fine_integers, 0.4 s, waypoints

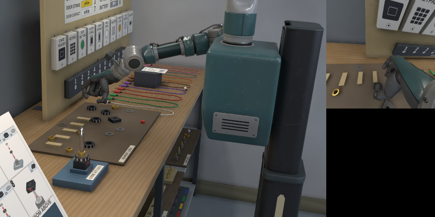R 558 -396 81, 20 37 -91, 90 -44 1, 30, tips 16 16 107, 16 78 108, 7 44 74, -10 40 66, -21 39 59. Base. Camera 16 1088 605, 17 -93 -32, -98 -20 6
55831,-39596,8113,-24371,-15163,-5547,3022,1561,1565,10711,1609,7800,10763,665,4374,7378,-959,4047,6583,-2112,3872,5914,0,0,0

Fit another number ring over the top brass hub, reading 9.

58739,-49564,3617,-28146,-8781,-6239,3022,1519,1568,10793,1564,7786,10748,666,4379,7334,-966,4022,6512,-2087,3875,5926,-12,-14,2
